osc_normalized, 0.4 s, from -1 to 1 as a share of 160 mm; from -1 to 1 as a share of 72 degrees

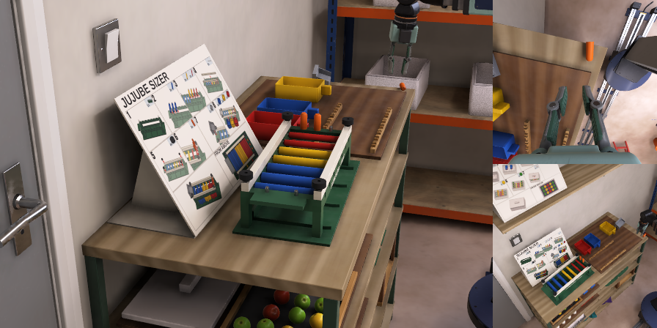R 56 -502 935, 0 -8 -100, -47 88 -7, 27. Base. Camera 1990 220 1526, -77 -50 -41, -54 84 -1

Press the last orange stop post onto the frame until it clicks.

[-0.228, -0.005, -0.135, -0.009, 0.081, -0.001, 0.44, 0.000, 0.000, 0.000]
